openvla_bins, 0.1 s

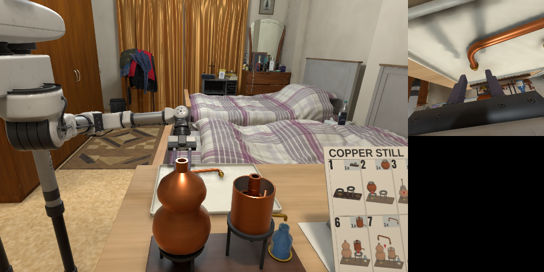R -82 118 896, 4 92 -40, 100 0 10, 40. Base. Camera 477, 3 -94 -34

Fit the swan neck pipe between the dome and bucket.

127 133 129 128 128 128 92 128 128 128
